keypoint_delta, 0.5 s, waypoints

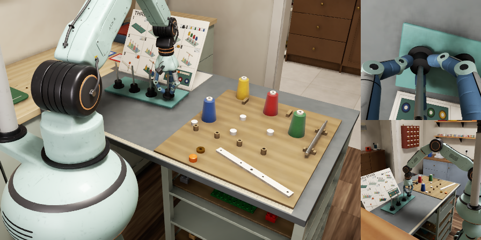R -62 646 1270, 1 100 -2, -70 2 72, 24, tips 0 -21 146, 18 9 146, -17 9 146. Base. Camera 707, -1 53 85, 100 2 0

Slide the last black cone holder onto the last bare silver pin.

R499504500491500511513500489t500513494i486490492m512491494 B500500500
